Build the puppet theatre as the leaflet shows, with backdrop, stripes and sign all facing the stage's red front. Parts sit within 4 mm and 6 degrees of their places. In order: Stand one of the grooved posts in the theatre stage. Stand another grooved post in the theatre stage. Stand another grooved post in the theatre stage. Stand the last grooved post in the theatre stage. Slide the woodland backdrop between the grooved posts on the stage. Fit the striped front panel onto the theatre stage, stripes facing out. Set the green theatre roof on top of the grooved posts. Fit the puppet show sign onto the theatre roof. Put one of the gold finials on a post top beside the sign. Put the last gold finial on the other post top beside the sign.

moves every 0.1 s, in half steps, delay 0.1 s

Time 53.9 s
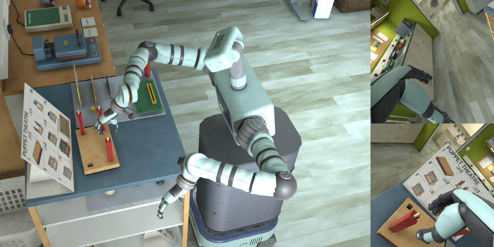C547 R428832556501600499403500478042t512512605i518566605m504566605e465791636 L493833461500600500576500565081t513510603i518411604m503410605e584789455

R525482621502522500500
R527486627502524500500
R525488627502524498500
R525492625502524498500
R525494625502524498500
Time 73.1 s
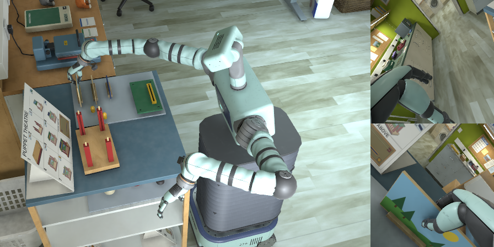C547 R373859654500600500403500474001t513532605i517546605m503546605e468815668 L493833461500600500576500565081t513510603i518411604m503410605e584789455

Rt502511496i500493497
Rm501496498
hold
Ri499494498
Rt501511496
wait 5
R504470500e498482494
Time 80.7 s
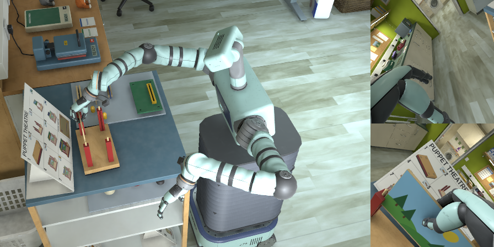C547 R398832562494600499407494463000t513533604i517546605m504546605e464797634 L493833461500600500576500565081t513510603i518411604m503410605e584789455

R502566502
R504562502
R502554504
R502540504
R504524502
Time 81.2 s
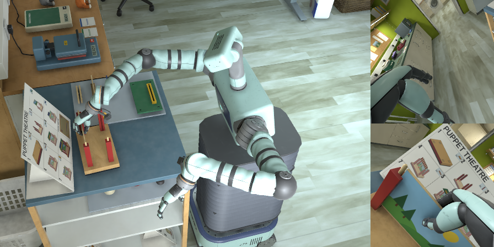C547 R397851562494600499407494463000t513533604i517546605m504546605e462807635 L493833461500600500576500565081t513510603i518411604m503410605e584789455

R504510502
hold
hold
hold
Rt501508497i500495498m500497498
Rt500503499i500498499m500499499
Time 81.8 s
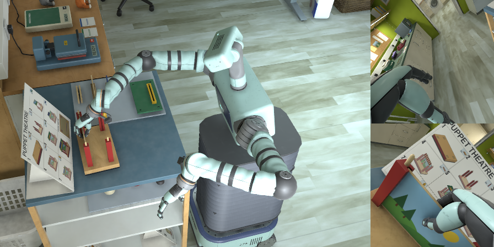C547 R398854562494600499407494463003t513532604i518547605m504547605e462807635 L493833461500600500576500565081t513510603i518411604m503410605e584789455

Rt500499500i500501500m500501500
Rt500499500i500501500m500501500
Rt500498500i500502500m500502500
Rt500498500i500503500m500503500
Rt500494500i500506500m500506500
Rt500492500i500507500m500508500
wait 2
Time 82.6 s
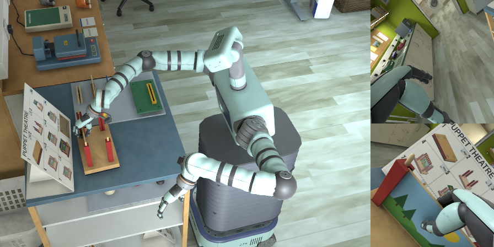C547 R398854562494600499407494463016t513525604i518554605m504554605e462808635 L493833461500600500576500565081t513510603i518411604m503410605e584789455

hold
hold
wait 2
R502472502t500497500i500503500m500503500
R502444504
R502418508i500503500
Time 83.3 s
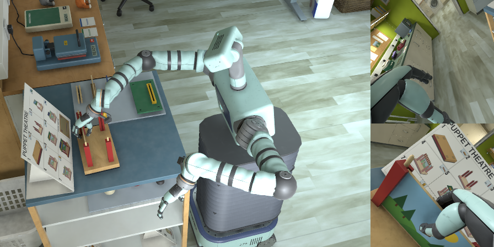C547 R398850562494600499407494463023t513522604i518557605m504558605e463805635 L493833461500600500576500565081t513510603i518411604m503410605e584789455

R501402518
R498412548
R497436578500502500500e504468552
R494468602500504498500e507482572
R493494616500504498500e508500582
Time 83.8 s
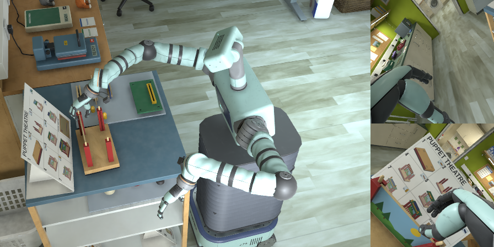C547 R397831572494600499407494463026t513520604i518559605m504559605e464797643 L493833461500600500576500565081t513510603i518411604m503410605e584789455

R493516618500504498500e514510587
R493526616500504496500
R493532614502504496500
R493536612502504498500
R493538612500504498500
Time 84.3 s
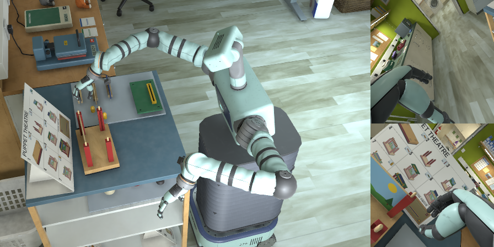C547 R395836606496600499406496467026t513520604i518559605m504559605e470799671 L493833461500600500576500565081t513510603i518411604m503410605e584789455

R493542612500504498500
R493542610500504498500
R493544608502504496500
R493546608502504496500
R493548606500504498500
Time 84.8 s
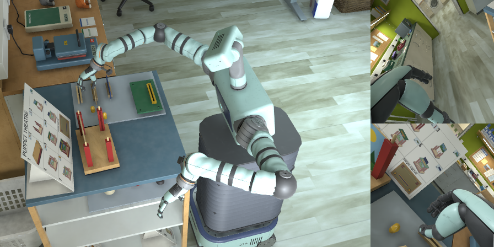C547 R393848633498600500405498470026t513520604i518559605m504559605e477803683 L493833461500600500576500565081t513510603i518411604m503410605e584789455

R494552600500504500500e517516525
R496554588500504500500
R497546560
R501536534502502500500
R501518514
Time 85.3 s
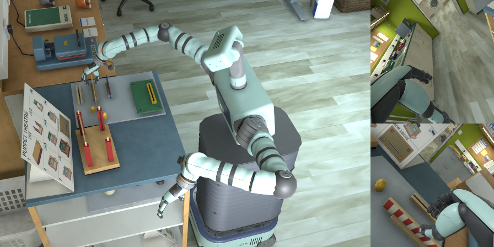C547 R391863659499600499404499473026t513520604i518559605m504559605e483809690 L493833461500600500576500565081t513510603i518411604m503410605e584789455

hold
R502496498500500500500
hold
R502500500t500503500i500497500m500498500
R502514500t500505500i500495500m500496500
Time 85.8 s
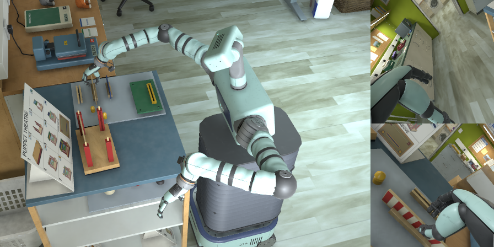C547 R391865660500600500404500474026t513520604i518559605m504559605e483809690 L493833461500600500576500565081t513510603i518411604m503410605e584789455

R502530498i500495500m500496500
R502534498t500504500i500494500m500496500
R504530500t500503500i500494500m500496500
R504516502t500503500i500494500m500496500
Rt499504500i500494500m500496500
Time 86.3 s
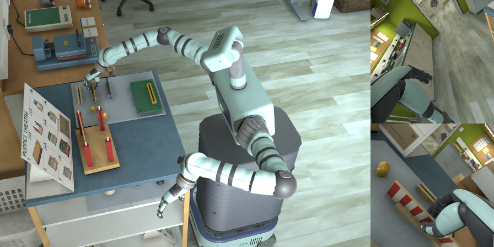C547 R391873659500600500404500474012t513526604i518550606m504553605e482813690 L493833461500600500576500565081t513510603i518411604m503410605e584789455

R502498500i500494500m500496500
Rt500504500i500494500m500496500
Rt500504500i500495499m500495500
Rt500503500i500497499m500495500
Rt500499500m500495500
